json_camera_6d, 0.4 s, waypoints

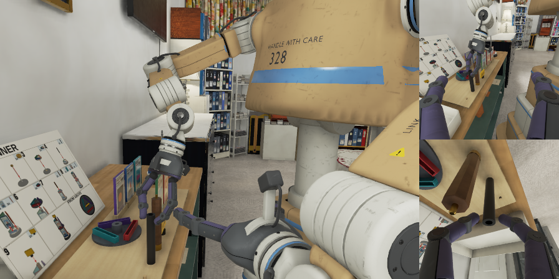R -133 174 667, -27 95 -17, 82 13 -56, 29, tips 0 -23 146, 0 22 146. L 28 106 445, -29 -11 95, 96 -4 29, 126, tips 0 75 146, 0 -74 147. Base. Camera 1223, 3 -98 -18
{"right": {"position": [-0.133, 0.174, 0.667], "rotation": [0.510, 0.294, 0.808, 0.817, 0.129, -0.563], "gripper": 0.029, "thumb": [0.000, -0.023, 0.146], "index": [0.000, 0.022, 0.146]}, "left": {"position": [0.028, 0.106, 0.445], "rotation": [-0.005, -0.993, -0.119, 0.957, -0.039, 0.289], "gripper": 0.126, "thumb": [0.000, 0.075, 0.146], "index": [0.000, -0.074, 0.147]}, "base": [0.000, 0.000, 0.000]}

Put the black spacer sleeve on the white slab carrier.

{"right": {"position": [-0.133, 0.181, 0.669], "rotation": [0.509, 0.297, 0.808, 0.817, 0.127, -0.562], "gripper": 0.030, "thumb": [0.000, -0.022, 0.146], "index": [0.000, 0.021, 0.147]}, "left": {"position": [0.028, 0.106, 0.445], "rotation": [-0.004, -0.993, -0.119, 0.956, -0.038, 0.289], "gripper": 0.126, "thumb": [0.000, 0.075, 0.146], "index": [0.000, -0.074, 0.147]}, "base": [0.000, 0.000, 0.000]}
